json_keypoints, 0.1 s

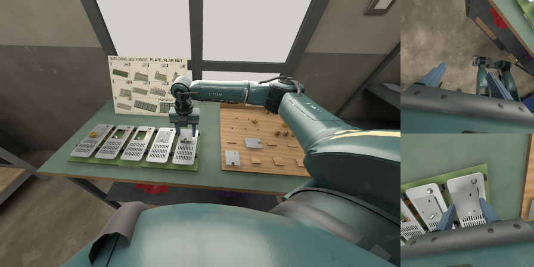R 496 -152 65, 1 1 -100, -50 -87 -1, 55. L 309 331 209, 0 0 -100, -5 -100 0, 94. Base. Head -25 46. Camera 102 -34 482, 63 -30 -72, -43 -90 0
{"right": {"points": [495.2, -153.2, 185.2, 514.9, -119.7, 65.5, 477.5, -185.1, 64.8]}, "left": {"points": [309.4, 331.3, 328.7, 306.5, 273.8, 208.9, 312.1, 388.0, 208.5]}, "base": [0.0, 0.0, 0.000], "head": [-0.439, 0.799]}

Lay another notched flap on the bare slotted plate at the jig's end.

{"right": {"points": [494.2, -152.0, 174.9, 512.8, -122.3, 55.0, 478.3, -182.5, 54.8]}, "left": {"points": [309.5, 331.2, 328.7, 306.5, 273.8, 208.9, 312.2, 387.9, 208.6]}, "base": [-0.1, 0.1, 0.000]}
